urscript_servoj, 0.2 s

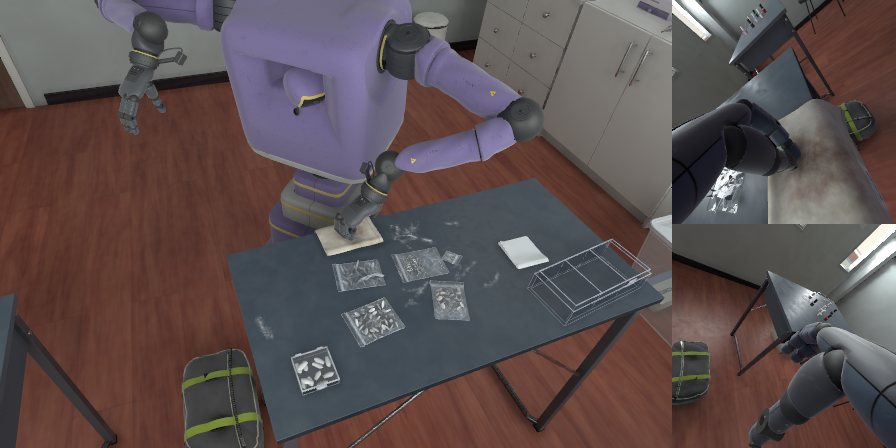R joints 112 68 -94 137 -115 79 -108, 450 -258 996, 0 0 -100, 100 0 0, 83, tips 17 -11 104, 26 92 107, 7 92 107. L joints 79 75 -110 135 21 -44 62, 379 257 779, 0 0 -100, -89 45 0, 0, tips 17 -36 107, 26 -41 107, 7 -41 107. Torso joints 276. Camera 1108 573 1585, -64 -31 -70, -45 89 2
servoj([1.9550, 1.1859, -1.6376, 2.3918, -2.0151, 1.3849, -1.8893]) # right
rq_move(0) # right
set_thumb([0.017, -0.011, 0.104]) # right
set_index([0.026, 0.092, 0.107]) # right
set_middle([0.007, 0.092, 0.107]) # right
servoj([1.3789, 1.3043, -1.9227, 2.3628, 0.3627, -0.7700, 1.0872]) # left
rq_move(255) # left
set_thumb([0.017, -0.036, 0.107]) # left
set_index([0.026, -0.041, 0.107]) # left
set_middle([0.007, -0.041, 0.107]) # left
set_torso([0.276])

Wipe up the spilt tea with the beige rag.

servoj([1.9559, 1.1860, -1.6371, 2.3926, -2.0143, 1.3856, -1.8887]) # right
servoj([1.3884, 1.2564, -1.9067, 2.3205, 0.3927, -0.7731, 1.0848]) # left
set_thumb([0.018, -0.052, 0.101]) # left
set_index([0.026, -0.032, 0.101]) # left
set_middle([0.007, -0.036, 0.105]) # left
